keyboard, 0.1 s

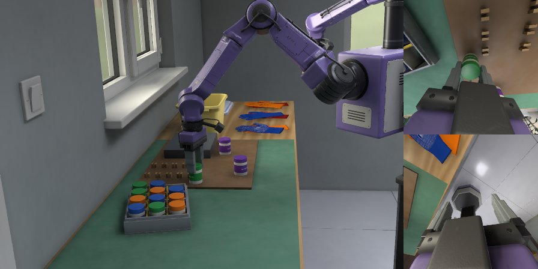R 448 363 2032, 0 100 0, 83 0 56, 94. L -48 539 1512, 0 100 0, 45 -1 89, 42. Base. Camera 604, -1 28 96, 100 5 0

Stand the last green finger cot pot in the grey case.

L> r9 x10
